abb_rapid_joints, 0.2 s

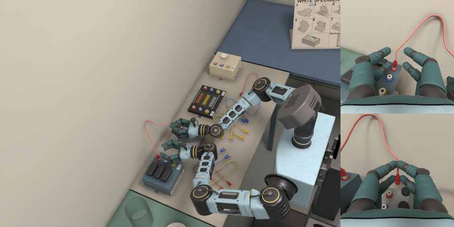R joints 66 31 -101 86 -37 -51 -153, 669 -77 123, 97 23 -5, 23 -97 2, 0, tips 18 -6 132, 19 6 131, -19 12 131, -19 -10 131. L joints 71 16 -103 87 -11 -90 -154, 635 80 146, 95 29 -12, 30 -95 13, 25, tips 19 21 131, 19 -21 131, -19 -21 131, -19 21 131. Torso joints 684. Base. Camera -12 835 1615, 38 -51 -77, -88 -46 -13
T_ROB_R: MoveAbsJ [66.2,31.2,-100.8,85.9,-36.9,-50.6,-152.7], vmax, fine, tool0;
T_ROB_R: g_MoveTo 0.0;
T_ROB_R: Set_thumb [18.2,-5.8,132.1];
T_ROB_R: Set_index [18.6,6.0,131.4];
T_ROB_R: Set_middle [-18.6,12.0,131.5];
T_ROB_R: Set_ring [-18.6,-10.4,131.5];
T_ROB_L: MoveAbsJ [70.8,16.4,-102.8,86.6,-11.5,-89.9,-154.0], vmax, fine, tool0;
T_ROB_L: g_MoveTo 25.1;
T_ROB_L: Set_thumb [18.5,20.7,131.0];
T_ROB_L: Set_index [18.6,-20.6,130.9];
T_ROB_L: Set_middle [-18.6,-20.5,130.7];
T_ROB_L: Set_ring [-18.6,20.7,130.8];
Set_torso [684.3];
Set_base [0.0,0.0,0.0];

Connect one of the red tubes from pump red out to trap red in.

T_ROB_R: MoveAbsJ [62.1,23.7,-95.8,82.2,-30.5,-62.9,-151.8], vmax, fine, tool0;
T_ROB_R: Set_thumb [18.5,10.5,123.5];
T_ROB_R: Set_index [18.6,-15.6,120.0];
T_ROB_R: Set_middle [-18.6,-9.9,120.5];
T_ROB_R: Set_ring [-18.6,10.7,121.3];
T_ROB_L: MoveAbsJ [76.3,28.2,-109.5,99.3,-19.9,-77.9,-155.4], vmax, fine, tool0;
T_ROB_L: g_MoveTo 25.5;
T_ROB_L: Set_thumb [18.5,20.9,131.0];
T_ROB_L: Set_index [18.6,-20.9,130.8];
T_ROB_L: Set_middle [-18.6,-20.9,130.7];
T_ROB_L: Set_ring [-18.6,21.0,130.8];
Set_base [-0.1,0.0,0.0];
